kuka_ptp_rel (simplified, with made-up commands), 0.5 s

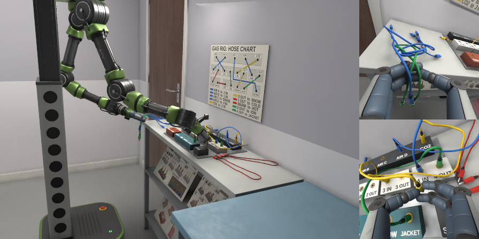R joints 48 19 62 66 -93 31, 571 -494 909, 71 10 -70, -9 -97 -23, 0, tips 0 -7 129, 12 13 133, -12 0 128. L joints -26 -26 94 113 -26 -6, 427 38 890, 90 -17 -40, -10 -98 19, 0, tips 0 4 129, 12 -2 131, -12 -3 130. Torso joints 744. Base. Camera -108 -1627 1334, 41 88 -24, 91 -41 3

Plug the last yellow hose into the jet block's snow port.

R: PTP_REL {A1 -2.33, A2 -3.22, A3 8.15, A4 0.18, A5 -0.15, A6 4.45}
L: PTP_REL {A1 0.01, A2 0.03, A3 -0.02, A4 -0.05, A5 0.00, A6 0.05}
